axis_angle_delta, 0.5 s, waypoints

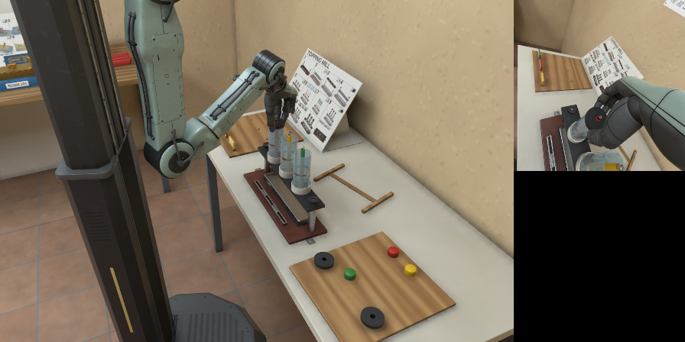R 342 283 257, -3 1 -100, 46 89 0, 48, tips 19 22 148, 31 89 150, 8 89 150, -13 52 68. Base. Camera 232 -888 898, 3 82 -58, 100 -5 -2

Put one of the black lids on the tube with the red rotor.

position: 0.0 0.0 -0.2; rotation: 1.00 -0.06 -0.03 0.1; gripper: 5.1; thumb: 0.0 -0.2 0.0; index: 0.0 0.1 0.0; middle: 0.0 0.1 0.0; ring: 0.0 0.0 0.0
base: 0.0 0.0 0.0
